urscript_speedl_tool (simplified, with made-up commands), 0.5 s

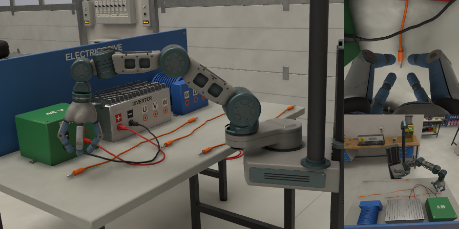R -332 492 1419, -14 99 -2, 14 0 -99, 41, tips 0 -30 157, 30 0 157, 0 30 157, -30 0 157. Base. Camera 1431, -2 27 96, 100 6 0

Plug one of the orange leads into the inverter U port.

speedl(in_tool([-0.002, -0.010, 0.118, -0.01, 0.23, 0.04]), a=5)
rq_move(191)
set_thumb([0.000, 0.000, 0.000])
set_index([0.000, 0.000, 0.000])
set_middle([0.000, 0.000, 0.000])
set_ring([0.000, 0.000, 0.000])
set_base([0.000, 0.000, 0.000])
